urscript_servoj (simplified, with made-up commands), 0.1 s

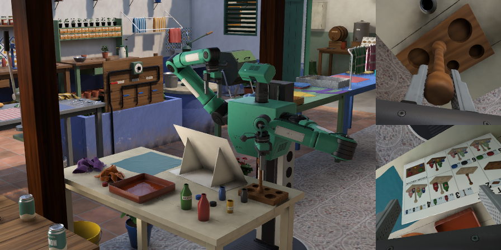R joints 154 39 -98 113 -29 100 -86, 303 -134 442, -4 0 -100, 30 96 -1, 110. L joints 89 62 -72 129 101 -104 -155, 427 268 162, -1 0 -100, -69 -72 0, 30. Torso joints 519. Base. Camera 2233 1485 887, -71 -66 -24, -68 73 -1
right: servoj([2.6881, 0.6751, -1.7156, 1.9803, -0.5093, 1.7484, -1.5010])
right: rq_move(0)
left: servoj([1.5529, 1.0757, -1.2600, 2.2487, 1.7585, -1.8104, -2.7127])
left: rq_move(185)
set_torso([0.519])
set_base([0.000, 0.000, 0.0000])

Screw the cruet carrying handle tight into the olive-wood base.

right: servoj([2.6868, 0.6746, -1.7164, 1.9781, -0.5103, 1.7494, -1.5026])
left: servoj([1.5406, 1.0677, -1.2638, 2.2446, 1.7485, -1.8130, -2.7874])
left: rq_move(208)
set_base([0.000, 0.000, -0.0002])
